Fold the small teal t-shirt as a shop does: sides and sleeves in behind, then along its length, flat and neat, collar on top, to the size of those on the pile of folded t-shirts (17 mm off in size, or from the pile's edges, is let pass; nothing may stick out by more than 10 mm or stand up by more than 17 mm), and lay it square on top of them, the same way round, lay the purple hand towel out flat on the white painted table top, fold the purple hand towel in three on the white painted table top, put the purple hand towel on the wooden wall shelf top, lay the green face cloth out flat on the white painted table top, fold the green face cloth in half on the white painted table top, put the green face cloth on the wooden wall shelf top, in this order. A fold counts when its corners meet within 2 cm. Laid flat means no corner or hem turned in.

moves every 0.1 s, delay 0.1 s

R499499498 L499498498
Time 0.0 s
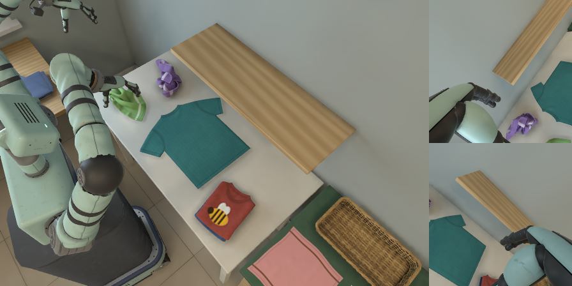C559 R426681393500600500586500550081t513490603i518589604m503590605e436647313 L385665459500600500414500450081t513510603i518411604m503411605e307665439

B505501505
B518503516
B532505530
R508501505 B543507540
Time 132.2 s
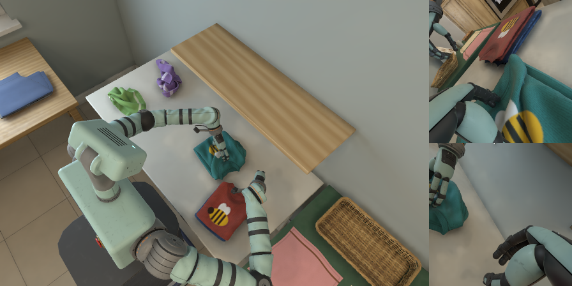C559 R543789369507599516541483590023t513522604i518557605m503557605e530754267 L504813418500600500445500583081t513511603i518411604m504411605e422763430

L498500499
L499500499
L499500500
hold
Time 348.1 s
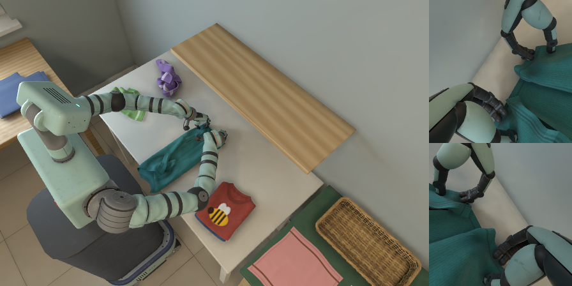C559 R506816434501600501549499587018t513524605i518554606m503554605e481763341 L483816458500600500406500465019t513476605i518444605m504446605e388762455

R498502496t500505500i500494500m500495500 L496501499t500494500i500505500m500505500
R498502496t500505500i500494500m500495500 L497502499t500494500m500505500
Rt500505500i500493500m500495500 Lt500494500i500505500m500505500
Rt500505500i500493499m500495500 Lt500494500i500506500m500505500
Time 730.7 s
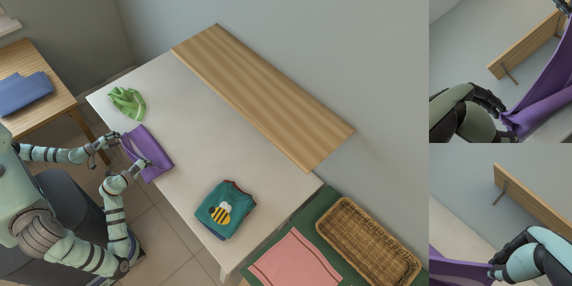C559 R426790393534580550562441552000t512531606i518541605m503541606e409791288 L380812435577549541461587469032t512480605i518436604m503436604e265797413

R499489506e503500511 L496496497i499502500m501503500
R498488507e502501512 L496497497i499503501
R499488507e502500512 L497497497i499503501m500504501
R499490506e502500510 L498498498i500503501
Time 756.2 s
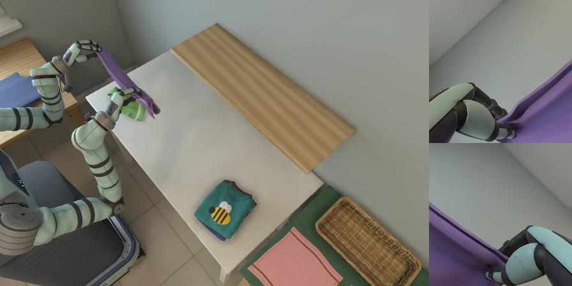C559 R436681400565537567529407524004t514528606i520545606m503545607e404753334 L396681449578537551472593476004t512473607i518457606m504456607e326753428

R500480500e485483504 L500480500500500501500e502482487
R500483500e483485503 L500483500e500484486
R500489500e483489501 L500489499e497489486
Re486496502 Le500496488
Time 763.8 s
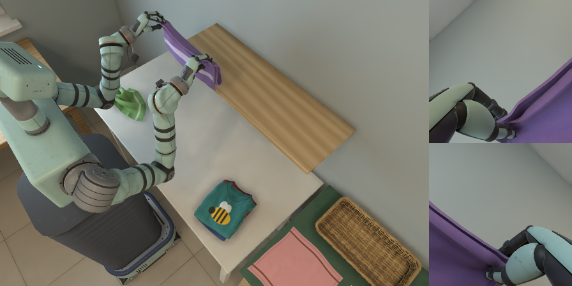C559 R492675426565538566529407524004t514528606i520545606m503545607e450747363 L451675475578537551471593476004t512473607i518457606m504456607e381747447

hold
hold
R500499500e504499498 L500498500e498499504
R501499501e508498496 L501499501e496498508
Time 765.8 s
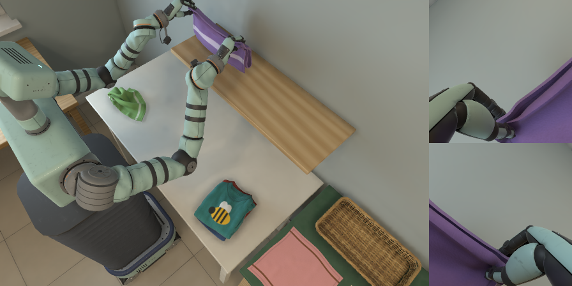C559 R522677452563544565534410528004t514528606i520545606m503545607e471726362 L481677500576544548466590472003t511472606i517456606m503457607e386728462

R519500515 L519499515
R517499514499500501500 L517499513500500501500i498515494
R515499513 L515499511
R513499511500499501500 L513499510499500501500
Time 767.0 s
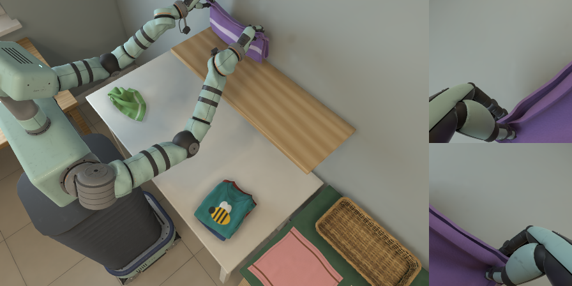C559 R537678464561546564536412530004t514528606i520545606m503545607e473712369 L495678511574547548463588471004t512474607i518457606m503457607e393715463

R499498498
hold
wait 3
R498498498 L498498498
hold
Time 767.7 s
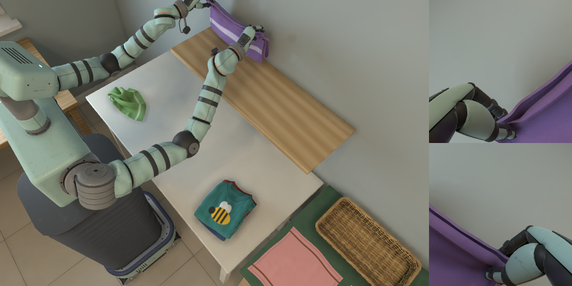C559 R537678464561546564536412530004t514528606i520545606m503545607e473712369 L495678511574547548463588471004t512474607i518457606m503457607e393715463

hold
hold
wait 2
R499501498500500501500 L499501499499500500500
R498505498499500502500 L498505499
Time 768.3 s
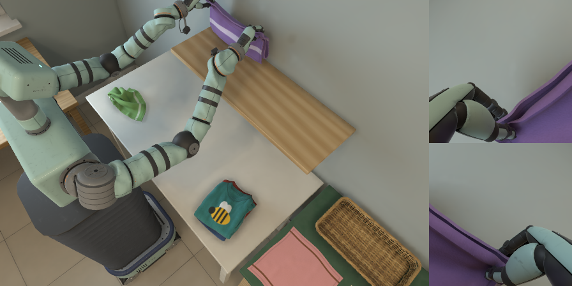C559 R537678464561547564536412530004t514528606i520545606m503545607e473712369 L495678511574547548463588470004t512474607i518457606m503457607e393715463

R498508498499500502500 L498508498499500501500
R497510497499500502500 L497509497498500502500
R495510495498500503500 L495510496498500502500
R493510494498500503500 L493509494498500503500
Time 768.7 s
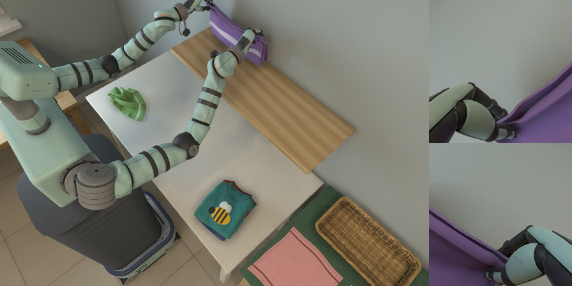C559 R536683463560550563539414532004t514528606i520545606m503545607e473715368 L495683511573550546462587468004t512474607i518457606m503457607e392719463

R490508492498500502500 L491508492498500503500
R489507490498500502500 L488508491498500502500
R489507490498500503500e501509493 L488506491498500502500
R489507491498500503500 L489507491498500503500t502480495m501507497
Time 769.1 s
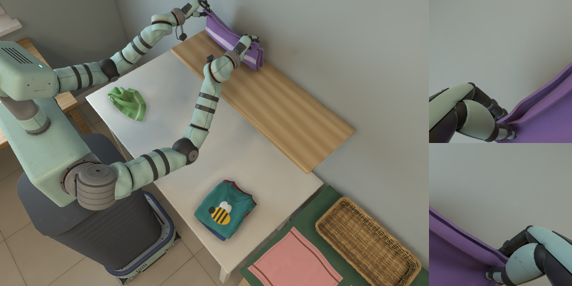C559 R532687460558554561542416534004t514528606i520545606m503545607e472721365 L490687507572554545459584465004t512474607i518457606m503457607e389724462

R489507491497500503500 L490507491498500503500t502481495
R489506492497500503500 L490506491497500503500
R489507492498500503500 L489507491497500503500
R489506491498500503500 L489507491498500503500e494507500
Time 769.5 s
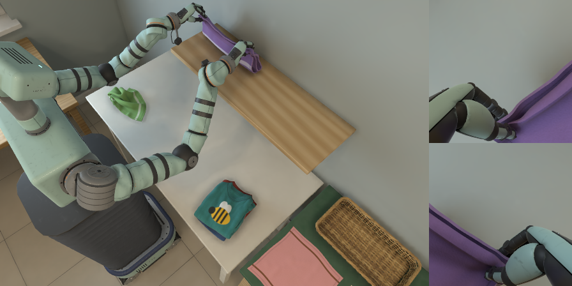C559 R528691456555559559546419537004t514528606i520545606m503544607e471725363 L486691504569559543455581462004t512474607i518457606m503457607e387728461

R490507491497500503500 L489507491498500503500e495507500
R490507492497500503500 L490507492497500503500e496507499
R490508492497500504500 L490508492497500504500
R490508492497500504500 L491508492497500504500
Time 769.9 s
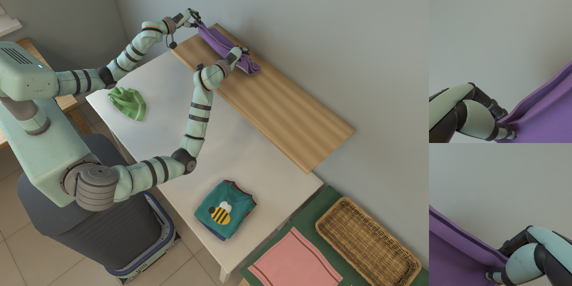C559 R523695453552564557550423540004t514528606i520544606m503544606e470729361 L482695500566563540451577459004t512474607i518457606m503457607e385732460

R491508492497500503500 L491508492498500503500
R491507492498500503500 L491507493498500503500
R493505494498500503500 L493505494498500503500
R495504496 L495504496498500502500
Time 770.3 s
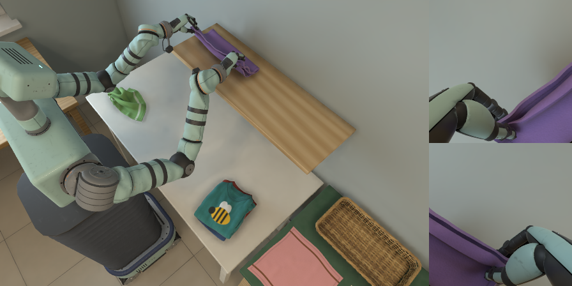C559 R520699450549568554553427543004t514528606i520544606m503544606e468733360 L478699497563568538448573457004t512474607i518458606m503457607e383735459

L497501497
hold
hold
hold
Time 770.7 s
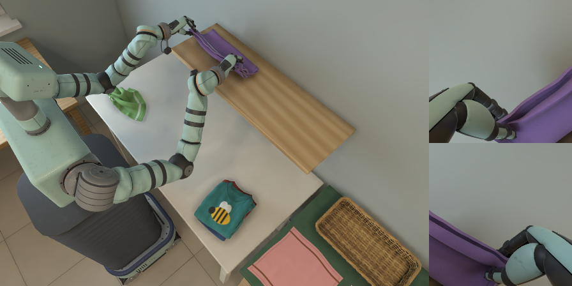C559 R519700449549569554554428544004t514528606i520544606m503544606e468733360 L477700496562569537447572456004t512474607i518458606m503457607e383736459

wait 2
R497500497499500501500 L497500498500500501500
R496502496 L496502497
R495503495499500502500e502502495 L494504496499500502500
R493505494498500502500e503501493 L493505495498500502500
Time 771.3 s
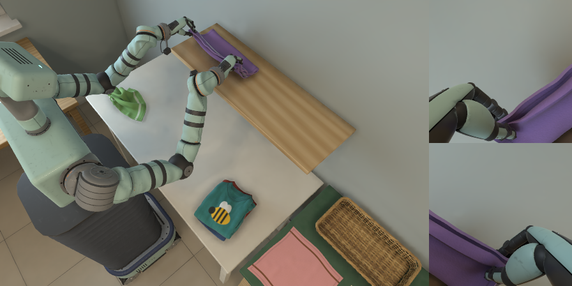C559 R518701448548570553555429545004t514528606i520544606m503544606e468734359 L477702496561570537446571455004t512474607i518458606m503457607e382737458

R493506494498500502500 L493506494498500502500
R492506494498500502500 L492507493498500503500
R492507494498499502500e500505495 L492507493498500503500
R493508494498499503500e502503493 L493507495498500503500
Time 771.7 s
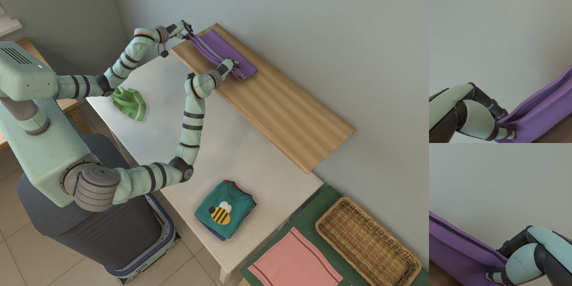C559 R515705446546573551557432547004t514527606i520544606m503544606e467736357 L473705493559573535443568453004t512474607i518458606m503457607e381739456

R493507494498500503500e500503496 L493507495498500503500
R493507494498500503500e498504498 L493507494498500503500
R493508494497500503500 L493508494498500503500e496504500
R494508495497500503500 L494507495498500503500e495502503
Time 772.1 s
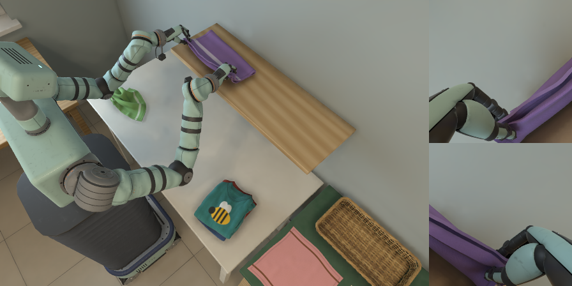C559 R512709443542576549559436549004t514527606i520544606m503544606e466738355 L471709491555577532440564451004t512474607i518458606m503457607e379742455

R494507496497500503500 L494507496497500503500m501506497e494500504
R495507496498500503500 L495507496497500503500e494500504
R496506496498500503500 L496506496e496501502
R497504497 L497504497499500502500
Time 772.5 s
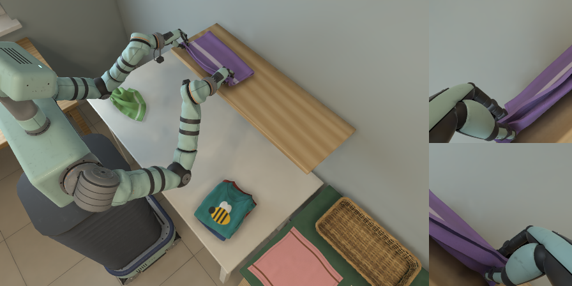C559 R510713442539580546562440551004t514527606i520544606m503544606e465740355 L469713490552580530438560449004t512474607i518458606m503458607e377742457

R498501498 L498501498
hold
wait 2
Rt501519493i497490496m501495497 Lt502484496i499505498m501503498
R499498499t500504498i499504500m500508500 Lt501498498i500492501m500490500
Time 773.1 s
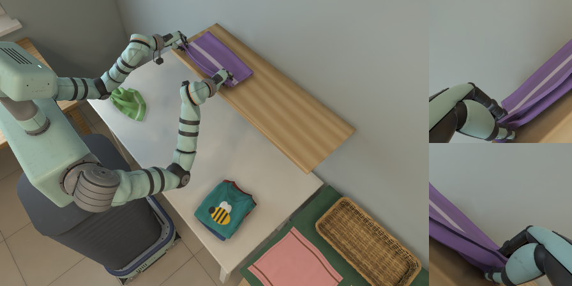C559 R510714441538581545563441552004t514527606i519544606m503544606e465740355 L468714489551581529437558449004t512474607i518458606m503457607e377742456

Rt499487499i500519501m500518500 L499498499t501513498i500479501m500480500
Rt500481499i500525500m500521500 Lt501518498i500472500m500478499
R500497499t500479499i499524498m500517499 L499497499t501519498i499475497m500484498
Ri499513498m500512499 Lt500517498i499487497m500488498
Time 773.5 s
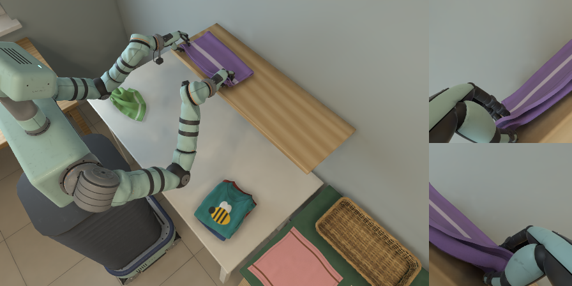C559 R510714441538581545563442552032t513518605i519563607m503562606e465740355 L468714489551581529437558449032t513482605i518437607m503438606e377742456

R499499500t499487499i499504499 L499499499t500515498i500496499
R499499500t499487499 L499499500t499514499m500496500
Rt499487499i500499500 L500499500t499513499
L500499499t499512500
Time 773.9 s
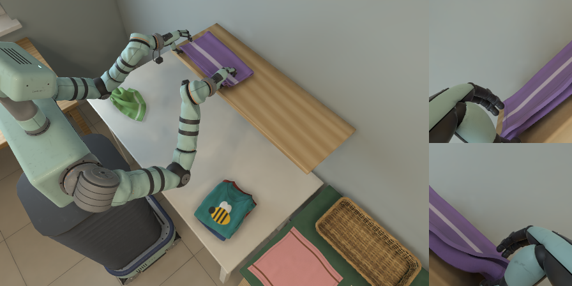C559 R510713441538581545563442552048t513511604i517571605m503570605e465740355 L468713489551581529437558448048t514490603i518429605m503429605e378742457

R499499499499500501500t499489500 L499499499499500500500t499512500
Lt499511500
hold
Rt499491500 L499499499t498510500
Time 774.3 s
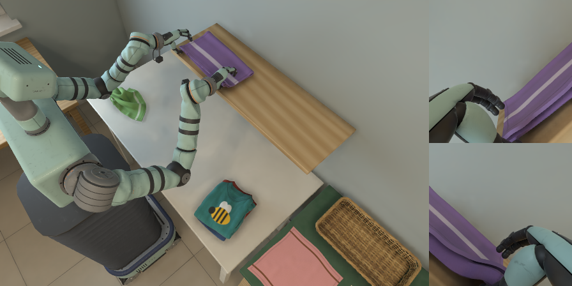C559 R510712441537581545563443552051t513507604i518570605m503571605e465739356 L468713489551581528437558448051t514492603i518429605m503429605e378742457

R500500499
Lt498509500
R499500500t498492500 Lt498507499
hold
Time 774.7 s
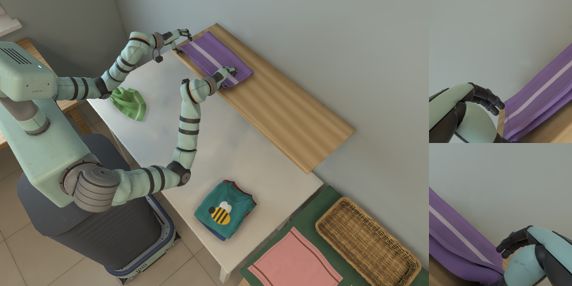C559 R510712441537581545563443552052t513506604i518570605m503571605e465739356 L468712489551581528437558448052t513493604i518429605m503429605e378741457

Lt498506499
Rt498493499 Lt498505499
Rt498494499 Lt498504499
Lt498502499
R499500499 L499499499t499501499
R497500497t499495500e503500496 L497498497t499500500
R494499494e504501494 L495496494500500501500
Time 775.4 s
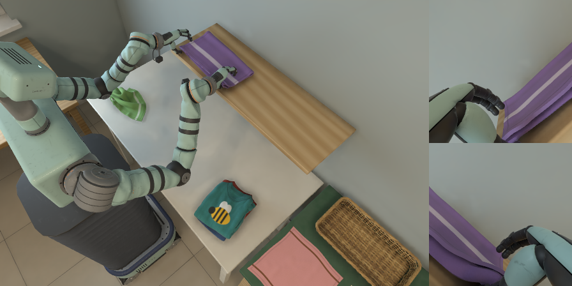C559 R510712441537581545563443552052t512506604i518570605m503571605e465739355 L468713489551581528437558448052t513493602i518429605m503429605e378742456

R491498491t499496500e501503494 L491495491t500499501
R488498489e501503492 L488495489t500499502
R486497488t500498499e500504493 L487496489500501500500
R485496489e497505496 L486496489
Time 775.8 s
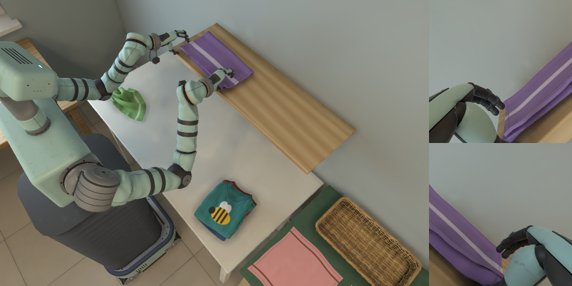C559 R506712438537581544563443552054t512504604i518571605m503571605e466741352 L464711485551582528437557448052t512493604i518429605m503429605e377744455

R486494490499500500500t501503500 L487494489500500501500e496501502
R488491490499500501500t501504501 L488491490e499497505
R489489491499500502500 L489489491499500502500e501495506
R489486492e503494505 L490486492498500502500e505494504
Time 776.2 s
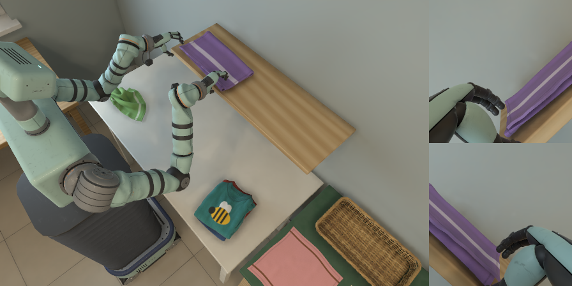C559 R500709433537582544564444552052t513506604i518571605m503571605e464742354 L458709481550582528436556448051t512492605i518429605m503429605e376744456

R490485492498500501500t500501500e509490502 L490484492
R491485491498500501500e506491505 L490485492499500501500
R491484492499500502500e501493508 L491485492499500502500e507491503
R491485493499500502500e504491507 L492484492499500502500e505488509
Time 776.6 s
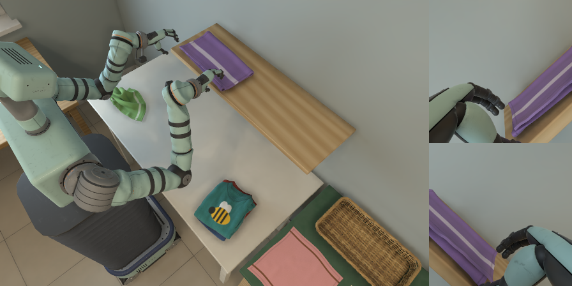C559 R496703430535584542565446554050t513508605i518571605m503571605e466738356 L454703478548584526435554447051t512492605i518429605m503429605e380741456

R491484494e508488504 L492484493499500502500e507489506
R492484494499500501500e505489507 L492484494e510490501
R493484494498500502500e501490511 L493483494499500501500e508488504
R494485495e503489509 L494484495498500501500e506486508
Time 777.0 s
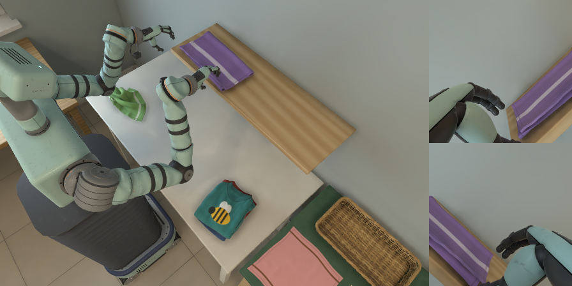C559 R493697427533585541566448555050t513508605i518571605m503571605e468734359 L451696475546585525434552446051t512492605i518429605m503429605e383736458

R495486496e506489504 L495487496e505489506
R496490497e506491501 L496490497500500501500
R498494498500500501500e504494500 L498494498500500501500
R499497498
